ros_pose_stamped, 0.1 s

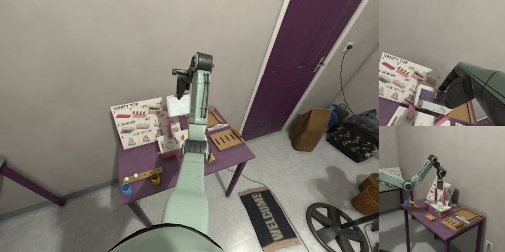R 747 -250 392, 9 25 -96, 98 -20 4, 0, tips 20 47 148, 22 67 150, 8 54 76, -13 52 67. Base. Head -23 43. Camera 106 -33 805, 67 -29 -69, -40 -92 0
pose: {position: {x: 0.7465, y: -0.2500, z: 0.3916}, orientation: {x: -0.767, y: -0.627, z: -0.118, w: 0.069}}
gripper: {position: 0.0000}
thumb: {thumb_x: 0.0196, thumb_y: 0.0468, thumb_z: 0.1483}
index: {index_x: 0.0219, index_y: 0.0666, index_z: 0.1497}
middle: {middle_x: 0.0082, middle_y: 0.0542, middle_z: 0.0759}
ring: {ring_x: -0.0134, ring_y: 0.0518, ring_z: 0.0670}
base: {forward: 0.0000, left: 0.0000, turn_left: 0.000}
head: {pan: -0.409, tilt: 0.759}

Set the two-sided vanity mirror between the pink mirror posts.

pose: {position: {x: 0.7466, y: -0.2502, z: 0.3844}, orientation: {x: -0.767, y: -0.627, z: -0.118, w: 0.069}}
thumb: {thumb_x: 0.0210, thumb_y: 0.0584, thumb_z: 0.1444}
index: {index_x: 0.0237, index_y: 0.0562, index_z: 0.1462}
middle: {middle_x: 0.0081, middle_y: 0.0542, middle_z: 0.0757}
ring: {ring_x: -0.0133, ring_y: 0.0519, ring_z: 0.0669}
head: {pan: -0.409, tilt: 0.761}
